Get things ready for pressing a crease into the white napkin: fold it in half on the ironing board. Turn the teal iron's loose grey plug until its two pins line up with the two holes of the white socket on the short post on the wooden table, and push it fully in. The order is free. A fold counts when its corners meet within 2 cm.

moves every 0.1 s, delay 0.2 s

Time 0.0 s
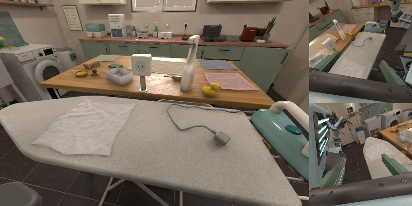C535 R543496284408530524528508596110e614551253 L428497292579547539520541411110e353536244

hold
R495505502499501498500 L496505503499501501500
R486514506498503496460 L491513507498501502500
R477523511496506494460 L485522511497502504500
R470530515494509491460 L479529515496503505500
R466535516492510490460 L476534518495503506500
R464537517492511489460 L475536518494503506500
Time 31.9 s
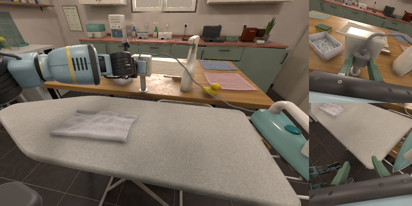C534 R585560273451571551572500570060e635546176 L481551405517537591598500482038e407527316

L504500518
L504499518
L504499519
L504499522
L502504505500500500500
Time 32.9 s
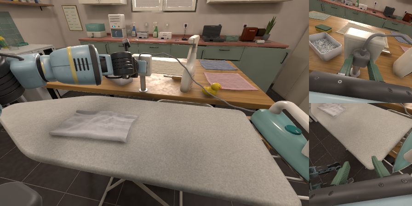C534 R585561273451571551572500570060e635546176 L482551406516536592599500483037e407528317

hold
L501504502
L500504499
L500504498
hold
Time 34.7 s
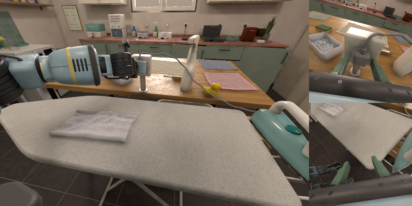C535 R585561273451571551572500570060e635546175 L481551403516537592599500483056e405528315

L493492464e480494489
L493490464e482493489
L494490468e486495491
L495492475e490496493
L497495484
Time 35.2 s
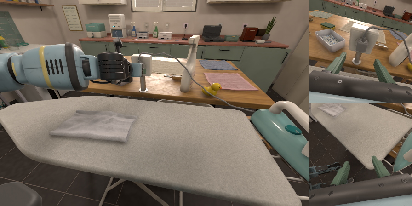C535 R585561273451571551571500570060e635546176 L478547385516537591599500483075e396526310

L498499493
L500500498
hold
hold
hold
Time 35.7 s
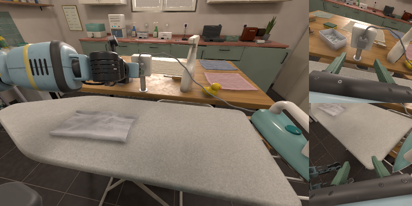C535 R585561273451571551572500570060e635546175 L477546380516538591599500483075e394525309

hold
hold
hold
hold
hold
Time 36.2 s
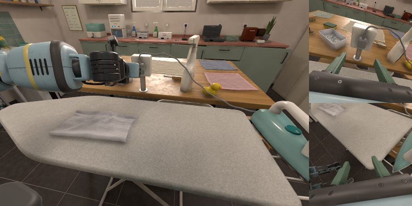C535 R585561273451571551572500570060e635546175 L477546380516538591599500483075e394525309

done
